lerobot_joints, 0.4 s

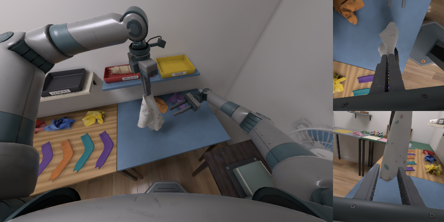R joints 52 27 -66 60 141 -87 -102, 573 -46 242, -46 88 -14, 89 46 0, 40. L joints 96 29 -81 112 100 -99 35, 526 89 450, 0 0 -100, -77 -64 0, 3. Torso joints 869. Base. Head 0 52. Camera 133 -1 807, 62 0 -79, 0 -100 0
{"right_j1.pos": 52.0, "right_j2.pos": 26.9, "right_j3.pos": -65.9, "right_j4.pos": 59.8, "right_j5.pos": 141.2, "right_j6.pos": -86.7, "right_j7.pos": -102.3, "right_grip.pos": 31, "left_j1.pos": 96.2, "left_j2.pos": 28.5, "left_j3.pos": -80.7, "left_j4.pos": 112.3, "left_j5.pos": 99.7, "left_j6.pos": -99.4, "left_j7.pos": 35.0, "left_grip.pos": 2, "t1.pos": 868.7, "forward.pos": 0.0, "left.pos": 0.0, "turn_left.pos": 0.0, "pan.pos": -0.1, "tilt.pos": 51.7}

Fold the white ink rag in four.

{"right_j1.pos": 52.2, "right_j2.pos": 26.0, "right_j3.pos": -65.9, "right_j4.pos": 58.0, "right_j5.pos": 141.5, "right_j6.pos": -88.4, "right_j7.pos": -102.9, "right_grip.pos": 33, "left_j1.pos": 95.7, "left_j2.pos": 28.3, "left_j3.pos": -79.3, "left_j4.pos": 112.0, "left_j5.pos": 99.7, "left_j6.pos": -100.7, "left_j7.pos": 18.9, "left_grip.pos": 4, "t1.pos": 868.7, "forward.pos": 0.0, "left.pos": -0.1, "turn_left.pos": 0.0, "pan.pos": -0.1, "tilt.pos": 51.6}
